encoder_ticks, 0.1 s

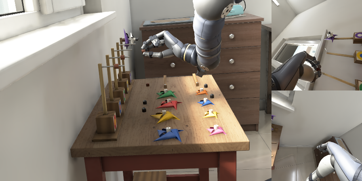R joints 77 49 -50 113 61 -99 50, 545 -226 419, 0 0 -100, 100 0 0, 96, tips 15 -12 123, 21 106 124, 4 106 125, -13 107 122, -28 104 102. L joints 38 61 -93 106 -68 -85 82, 522 352 188, 78 60 -17, -54 51 -68, 5, tips 15 -35 124, 24 -56 125, 6 -56 125, -10 -41 59, -22 -41 53. Torso joints 717. Base. Camera -214 1243 393, 64 -71 -29, -76 -65 -8
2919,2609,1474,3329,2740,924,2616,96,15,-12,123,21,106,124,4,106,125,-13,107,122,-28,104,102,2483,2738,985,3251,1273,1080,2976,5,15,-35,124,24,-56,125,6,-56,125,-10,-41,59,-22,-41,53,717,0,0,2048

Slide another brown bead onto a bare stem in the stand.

2919,2609,1474,3329,2740,925,2616,96,15,-12,123,21,106,124,4,106,125,-13,107,122,-28,104,102,2480,2740,977,3196,1197,1062,2996,0,16,-41,122,24,-53,124,6,-54,124,-10,-42,59,-21,-41,53,717,0,0,2048
